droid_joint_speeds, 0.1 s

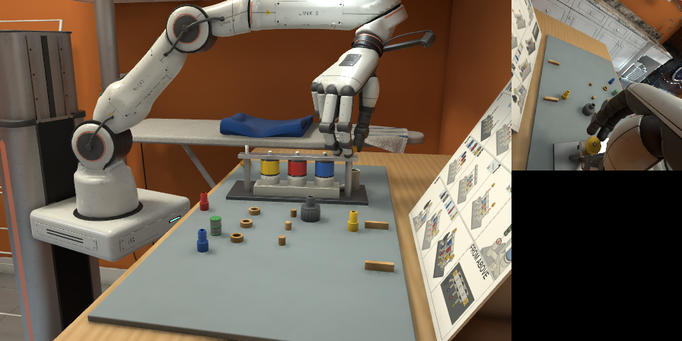R joints -21 36 55 -85 140 67, 659 102 124, 0 0 -100, -24 -97 0, 34, tips 20 38 177, 34 92 178, 9 94 178, -14 61 82, -31 59 74. Torso joints 368. Base. Camera 957 -792 320, -48 84 -26, 87 50 -1

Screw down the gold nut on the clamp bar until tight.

[0.00, 0.00, 0.00, 0.00, 0.00, 0.00, 0.73, 0.000, 0.000, 0.000, 0.000, 0.000, 0.000, 0.000, 0.000, 0.000, 0.001, 0.014, -0.022, 0.008, -0.014, 0.045, 0.000, 0.000, 0.000, 0.00]
